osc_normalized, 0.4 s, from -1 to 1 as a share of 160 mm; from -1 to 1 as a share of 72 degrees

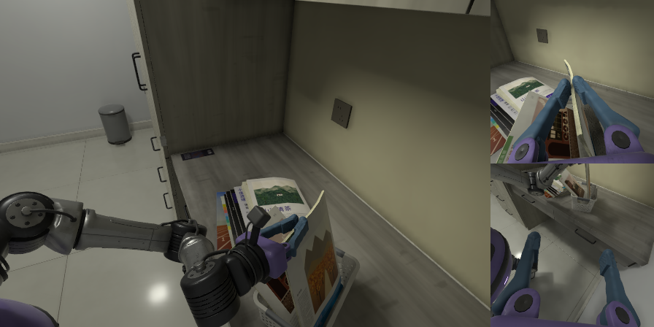R 425 -69 227, 13 89 -44, 97 -21 -14, 100. L 537 454 276, 39 92 -9, 88 -34 33, 4. Camera 580 86 656, -31 77 -56, 93 38 0

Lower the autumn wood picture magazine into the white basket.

[0.000, 0.000, 0.000, 0.000, 0.000, 0.000, -1.00, -0.282, 0.073, -0.165, -0.043, -0.155, 0.002, 0.99]
